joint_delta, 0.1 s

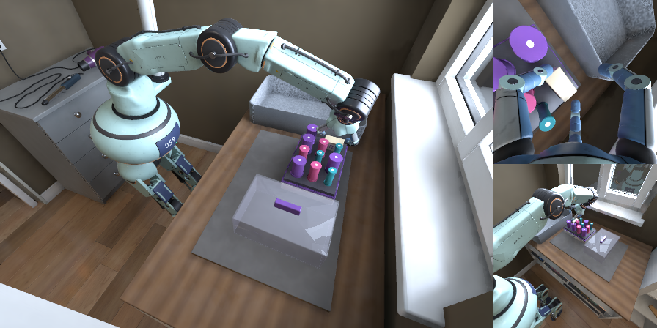R joints 1 61 40 37 78 -38, 666 134 132, -3 59 -81, 90 37 23, 79, tips 0 -46 148, 42 24 147, -41 25 147. Torso joints 268. Base. Camera 613 -547 638, -26 62 -74, 93 37 -1

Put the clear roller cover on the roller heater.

R500494496499509507502t500498499i500500500m499499500
